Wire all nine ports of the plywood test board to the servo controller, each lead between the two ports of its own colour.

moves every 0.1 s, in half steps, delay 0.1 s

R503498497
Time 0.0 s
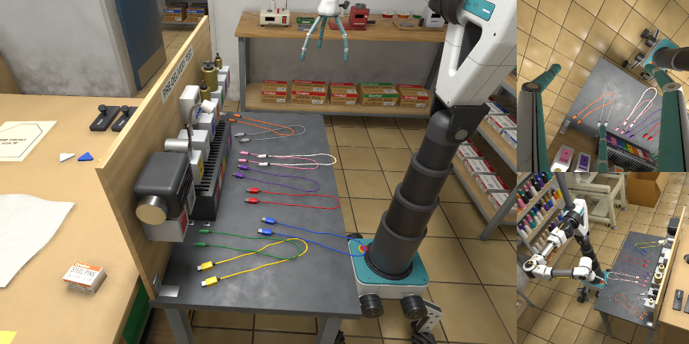C540 R566609565500600500497500400175t500404700i583548700m417548700e651539590

B499504500
B497515499
R502496495 B494530498
B491543498
B489553498
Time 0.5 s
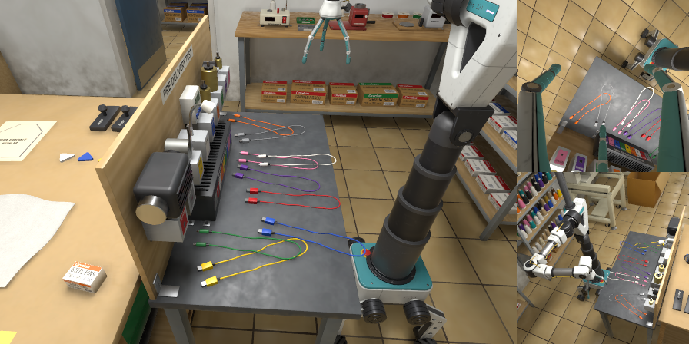C540 R568611558500600499497499400175t500404700i583548700m417548700e653539584

B488557497
B488556497
B489550497
B491541497
B494529498
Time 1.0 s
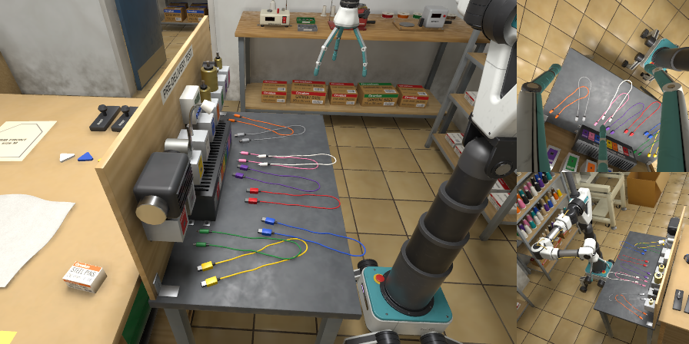C540 R575608525500600501496501400175t500404700i583548700m417548700e659539554

B497515499
hold
hold
R501502508
hold
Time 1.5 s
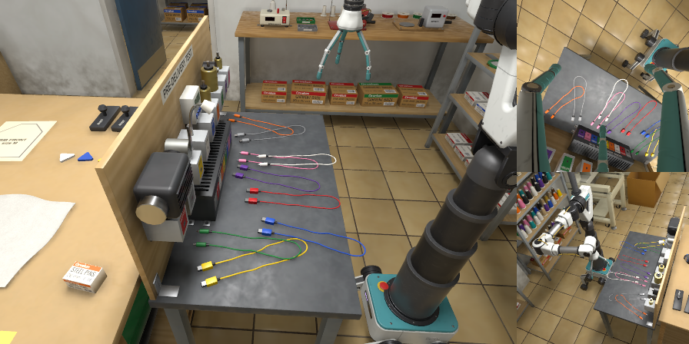C540 R576610522500600500496500400175t500404700i583548700m417548700e662539545

hold
hold
hold
hold
hold
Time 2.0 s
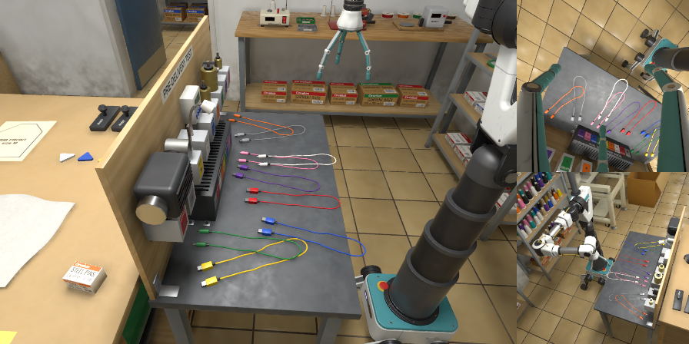C540 R576609521500600500496500400175t500404700i583548700m417548700e661539545

hold
B500500500
R503504497e505498498
R503518497e505498498
R503534497e505498498
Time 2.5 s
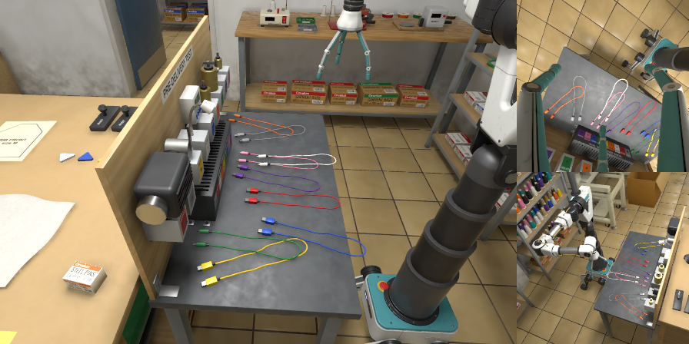C540 R576610521500600500496500400175t500404700i583548700m417548700e661539545

R501540497e505502498
R501542497e505512498
R501544497e503520497
R501548497e503528497
R501552497e503530497
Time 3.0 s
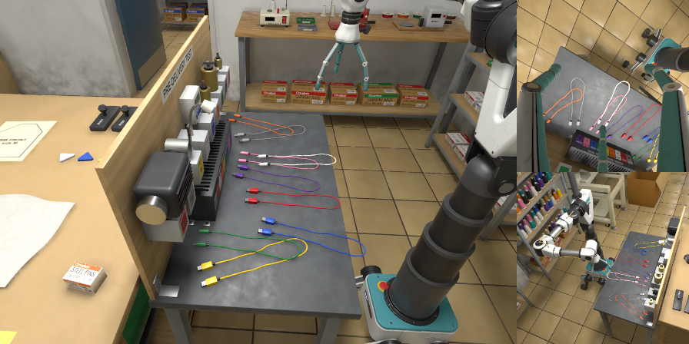C540 R576620521500600500496500400175t500404700i583548700m417548700e661541545

R503554497e503532497
R503548497e503530497
R501544497e503526497
R501540497e500524496
R501544497e500522496
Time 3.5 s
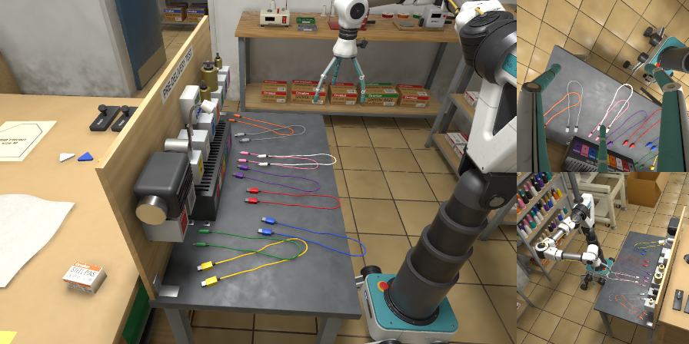C540 R576632521500600500496500400175t500404700i583548700m417548700e661548544

R501542497e500518496
R503538497e501512493
R503532497e503510492
R503524497e502504490
R501512497e500492491
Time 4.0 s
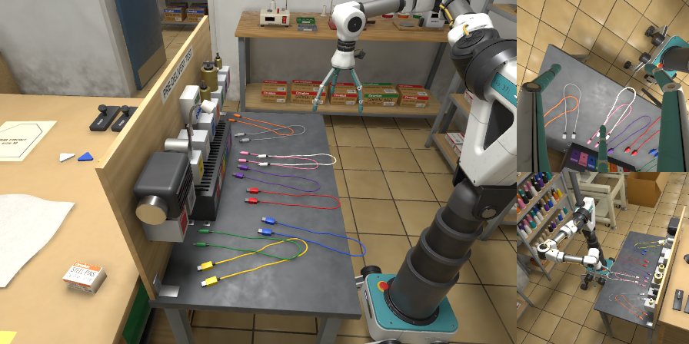C540 R576641521500600500496500400175t500404700i583548700m417548700e661552543

hold
hold
hold
hold
R488502479502500504500t500503500i497499500m503499500
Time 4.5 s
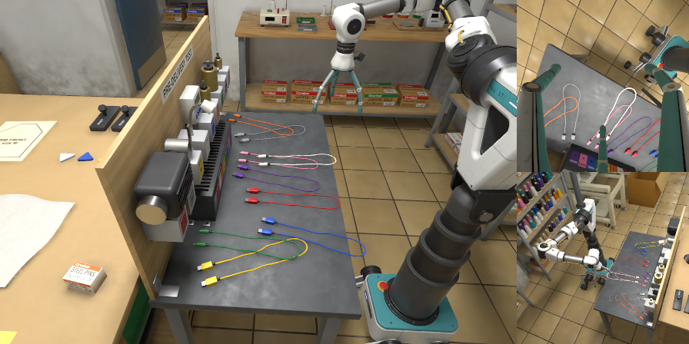C540 R576642521500600500496500400175t500404700i583548700m417548700e661551542

R473506460501502508500t500509500i492496500m508496500
R452512434501502513500t500512500i490494500m510494500
R436516417502504514500t500511500i491494500m509494500
R429518405501504517500t500511500i491494500m509494500
R426520400501504517500t500511500i491495500m509495500
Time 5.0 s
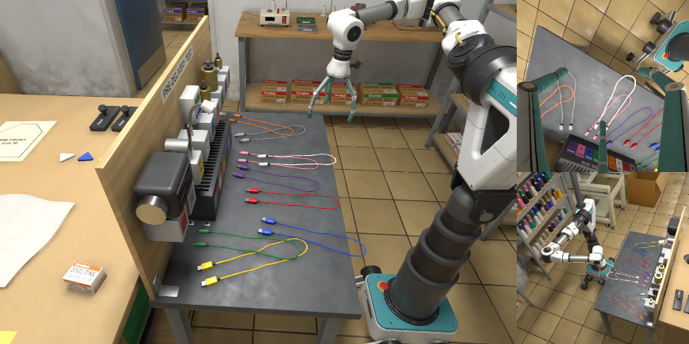C540 R567645509493600501494501400150t500419700i571541700m429541700e654558545

R426520400502504519500t500511500i491495500m509495500
R426520400502504519500t500511500i490495500m510495500
R425520398502504519500t500511500i490495500m510495500
R425518398502504519500t500511500i490494500m510494500
R425518398502504519500t500511500i490494500m510494500
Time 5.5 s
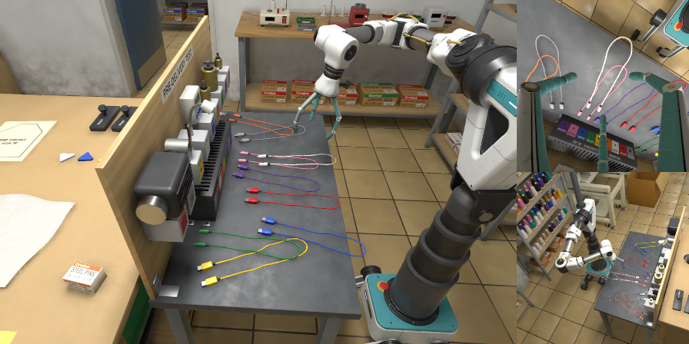C540 R549650488479598503491501400113t500438700i555532700m445532700e631582545

R426520400502504519500t500511500i490494500m510494500e400580458
R426520400502504519500t500511500i490494500m510494500e400570449
R426520400502504519500t500512500i490494500m510494500
R426520400502504519500t500512500i490494500m510494500
R426520400502504519500t500512500i490494500m511494500
